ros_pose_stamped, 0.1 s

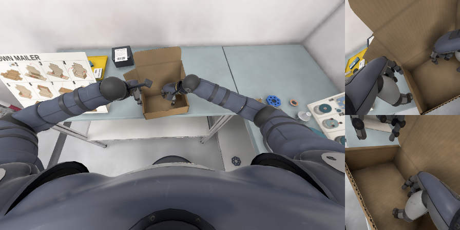R 483 7 878, -10 10 -99, 75 66 -1, 35, tips 15 12 124, 15 81 125, 6 43 74, -10 40 66, -21 39 60. L 453 140 959, -2 -13 -99, -99 -12 4, 35, tips 15 -12 124, 15 -81 126, 6 -43 74, -10 -40 66, -21 -39 60. Base. Head -2 64. Camera 112 -3 1449, 44 -2 -90, -4 -100 0
right_pose: {position: {x: 0.4827, y: 0.0072, z: 0.8777}, orientation: {x: -0.413, y: -0.908, z: -0.024, w: 0.066}}
right_gripper: {position: 0.0349}
right_thumb: {thumb_x: 0.0148, thumb_y: 0.0125, thumb_z: 0.1242}
right_index: {index_x: 0.0150, index_y: 0.0813, index_z: 0.1253}
right_middle: {middle_x: 0.0060, middle_y: 0.0435, middle_z: 0.0745}
right_ring: {ring_x: -0.0099, ring_y: 0.0404, ring_z: 0.0657}
right_little: {little_x: -0.0213, little_y: 0.0387, little_z: 0.0595}
left_pose: {position: {x: 0.4526, y: 0.1398, z: 0.9589}, orientation: {x: 0.748, y: -0.661, z: 0.034, w: 0.055}}
left_gripper: {position: 0.0346}
left_thumb: {thumb_x: 0.0150, thumb_y: -0.0124, thumb_z: 0.1245}
left_index: {index_x: 0.0154, index_y: -0.0809, index_z: 0.1259}
left_middle: {middle_x: 0.0064, middle_y: -0.0432, middle_z: 0.0745}
left_ring: {ring_x: -0.0098, ring_y: -0.0398, ring_z: 0.0658}
left_little: {little_x: -0.0214, little_y: -0.0391, little_z: 0.0598}
base: {forward: 0.0000, left: 0.0000, turn_left: 0.000}
head: {pan: -0.042, tilt: 1.118}

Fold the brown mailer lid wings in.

right_pose: {position: {x: 0.4829, y: 0.0072, z: 0.8596}, orientation: {x: -0.415, y: -0.907, z: -0.027, w: 0.065}}
right_thumb: {thumb_x: 0.0154, thumb_y: 0.0122, thumb_z: 0.1243}
right_index: {index_x: 0.0150, index_y: 0.0817, index_z: 0.1253}
right_ring: {ring_x: -0.0100, ring_y: 0.0404, ring_z: 0.0658}
right_little: {little_x: -0.0210, little_y: 0.0387, little_z: 0.0596}
left_pose: {position: {x: 0.4524, y: 0.1398, z: 0.9587}, orientation: {x: 0.748, y: -0.661, z: 0.035, w: 0.055}}
left_gripper: {position: 0.0348}
left_thumb: {thumb_x: 0.0150, thumb_y: -0.0127, thumb_z: 0.1245}
left_index: {index_x: 0.0154, index_y: -0.0808, index_z: 0.1259}
left_middle: {middle_x: 0.0064, middle_y: -0.0432, middle_z: 0.0746}
left_ring: {ring_x: -0.0099, ring_y: -0.0399, ring_z: 0.0655}
left_little: {little_x: -0.0212, little_y: -0.0391, little_z: 0.0600}
